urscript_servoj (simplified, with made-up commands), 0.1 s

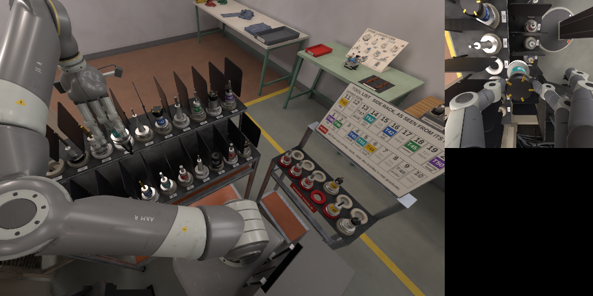R joints -63 59 -107 84 -69 -137 34, 575 111 1436, 0 -1 -100, -97 23 0, 43, tips 0 -34 176, 30 95 177, 0 32 178, -30 96 176. Torso joints 980. Base. Head -40 52. Camera -2 111 1842, 47 -40 -79, -64 -77 0
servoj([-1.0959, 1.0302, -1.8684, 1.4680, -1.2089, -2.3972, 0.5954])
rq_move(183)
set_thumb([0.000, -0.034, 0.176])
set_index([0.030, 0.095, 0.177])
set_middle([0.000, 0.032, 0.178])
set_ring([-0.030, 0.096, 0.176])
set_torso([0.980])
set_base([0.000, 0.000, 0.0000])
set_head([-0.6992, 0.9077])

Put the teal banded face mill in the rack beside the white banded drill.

servoj([-0.9616, 1.0003, -1.7414, 1.2552, -1.1652, -2.4055, 0.6775])
rq_move(208)
set_thumb([0.000, -0.007, 0.166])
set_index([0.030, 0.095, 0.176])
set_middle([0.000, -0.009, 0.160])
set_ring([-0.030, 0.095, 0.176])
set_base([0.000, 0.000, -0.0002])
